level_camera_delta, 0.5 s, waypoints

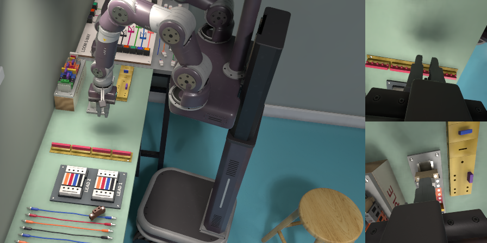R -192 1293 1523, -1 100 0, 100 1 -6, 0. L -161 1255 1221, 0 100 0, 100 0 -7, 15. Base. Camera 1378, 8 72 69, 99 -11 0

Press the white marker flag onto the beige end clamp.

R500496500500500499500 L496501501500500500500 B500500500
